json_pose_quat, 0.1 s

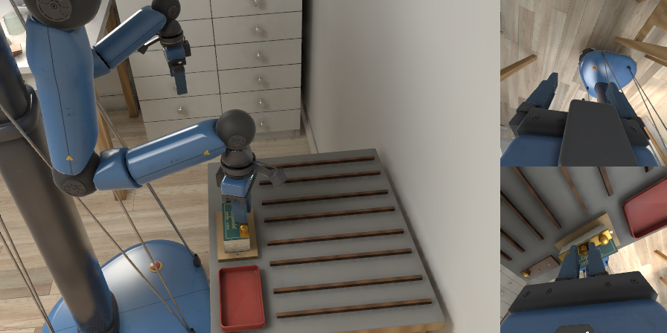R 311 -270 76, -1 0 -100, -54 -84 0, 20. L 281 280 90, 0 0 -100, 0 -100 0, 94. Base. Camera 143 -1017 880, 19 73 -66, 95 -29 -5
{"right": {"position": [0.311, -0.270, 0.076], "rotation": [0.001, -0.959, 0.284, 0.003], "gripper": 0.020}, "left": {"position": [0.281, 0.280, 0.090], "rotation": [0.000, -1.000, 0.000, 0.000], "gripper": 0.094}, "base": [0.000, 0.000, 0.000]}

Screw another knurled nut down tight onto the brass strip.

{"right": {"rotation": [0.001, -0.973, 0.231, 0.003], "gripper": 0.012}}
